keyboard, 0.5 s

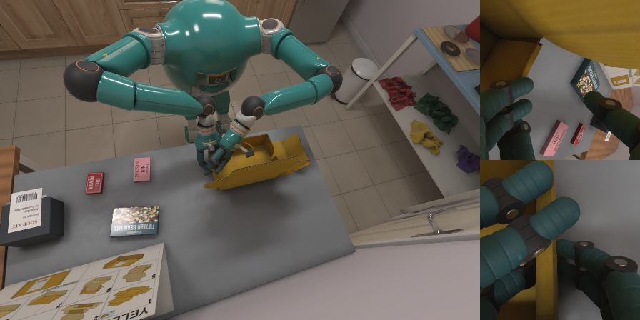R 8 771 312, 14 84 -52, -96 -2 -29, 4, tips 0 -19 144, 12 3 146, -12 2 145. L 11 683 270, -47 64 -61, -39 -77 -51, 48, tips 0 31 146, 12 -32 147, -12 -34 147. Base. Camera 798, 14 90 41, 99 -15 0

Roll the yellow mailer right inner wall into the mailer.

R> x4 L> d1 f4 w1 z8 index 0 1 0 middle 0 4 0
